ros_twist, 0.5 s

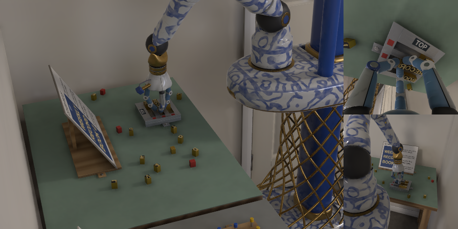R 453 -69 40, -1 -10 -99, -3 -99 11, 13, tips 0 -12 145, 14 6 146, -16 7 146. Base. Camera 915 1582 990, -25 -83 -50, -95 32 -5

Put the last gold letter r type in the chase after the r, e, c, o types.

twist: {linear: {x: 0.000, y: 0.000, z: 0.000}, angular: {x: 0.00, y: 0.00, z: 0.00}}
gripper: {position: 0.022}
thumb: {thumb_x: 0.000, thumb_y: -0.016, thumb_z: 0.003}
index: {index_x: 0.017, index_y: 0.010, index_z: 0.005}
middle: {middle_x: -0.012, middle_y: 0.008, middle_z: 0.004}
cmd_vel: {linear: {x: 0.000, y: 0.000}, angular: {z: 0.000}}
